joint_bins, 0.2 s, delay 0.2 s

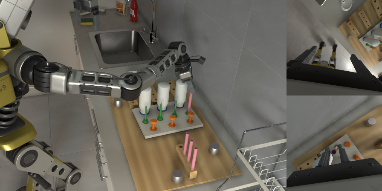R joints 77 53 -62 59 -126 87 55, 572 -530 177, 23 -33 -91, -82 -58 0, 28. L joints 134 0 -102 67 -46 98 -115, 401 -50 396, 0 0 -100, 0 -100 0, 110. Torso joints 385. Base. Camera -454 -1072 949, 63 51 -58, 64 -77 2

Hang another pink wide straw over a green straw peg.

134 130 129 135 128 137 130 68 128 128 128 129 128 128 128 255 128 128 128 128
